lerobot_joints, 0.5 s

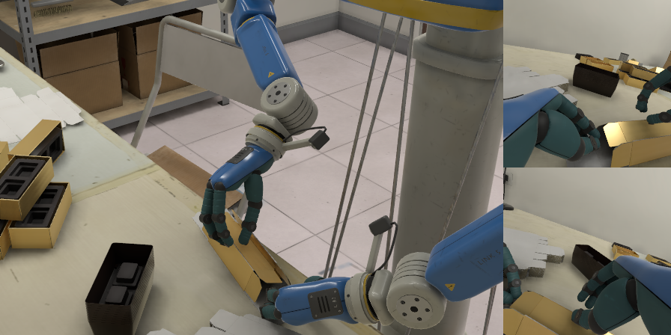R joints -11 34 -56 111 -45 -54 109, 357 -92 54, 33 31 -89, 91 -36 21, 12, tips 15 34 124, 21 61 125, 4 61 125. L joints 36 40 -98 78 50 22 65, 386 19 19, -29 -77 -57, -93 36 -1, 0, tips 15 -41 124, 22 -51 125, 5 -48 124. Torso joints 748. Camera 1008 550 700, -63 -59 -50, -68 73 0
{"right_j1.pos": -10.8, "right_j2.pos": 33.9, "right_j3.pos": -56.3, "right_j4.pos": 111.4, "right_j5.pos": -45.4, "right_j6.pos": -53.9, "right_j7.pos": 108.7, "right_grip.pos": 13, "right_thumb_x.pos": 15.4, "right_thumb_y.pos": 33.5, "right_thumb_z.pos": 124.2, "right_index_x.pos": 21.1, "right_index_y.pos": 60.5, "right_index_z.pos": 124.8, "right_middle_x.pos": 4.0, "right_middle_y.pos": 61.1, "right_middle_z.pos": 125.1, "left_j1.pos": 36.3, "left_j2.pos": 40.0, "left_j3.pos": -97.9, "left_j4.pos": 78.1, "left_j5.pos": 50.1, "left_j6.pos": 21.9, "left_j7.pos": 64.9, "left_grip.pos": 0, "left_thumb_x.pos": 15.1, "left_thumb_y.pos": -40.7, "left_thumb_z.pos": 123.8, "left_index_x.pos": 21.6, "left_index_y.pos": -50.7, "left_index_z.pos": 125.3, "left_middle_x.pos": 4.7, "left_middle_y.pos": -48.0, "left_middle_z.pos": 123.6, "t1.pos": 748.2}

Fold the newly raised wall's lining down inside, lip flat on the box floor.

{"right_j1.pos": -10.3, "right_j2.pos": 33.9, "right_j3.pos": -56.1, "right_j4.pos": 107.4, "right_j5.pos": -46.5, "right_j6.pos": -51.2, "right_j7.pos": 112.0, "right_grip.pos": 14, "right_thumb_x.pos": 15.4, "right_thumb_y.pos": 32.5, "right_thumb_z.pos": 124.4, "right_index_x.pos": 21.1, "right_index_y.pos": 60.9, "right_index_z.pos": 124.9, "right_middle_x.pos": 4.0, "right_middle_y.pos": 60.9, "right_middle_z.pos": 125.1, "left_j1.pos": 36.4, "left_j2.pos": 39.6, "left_j3.pos": -98.3, "left_j4.pos": 77.3, "left_j5.pos": 50.0, "left_j6.pos": 22.0, "left_j7.pos": 65.2, "left_grip.pos": 0, "left_thumb_x.pos": 15.1, "left_thumb_y.pos": -44.3, "left_thumb_z.pos": 122.7, "left_index_x.pos": 21.3, "left_index_y.pos": -47.8, "left_index_z.pos": 124.3, "left_middle_x.pos": 4.4, "left_middle_y.pos": -49.2, "left_middle_z.pos": 125.3, "t1.pos": 748.3}
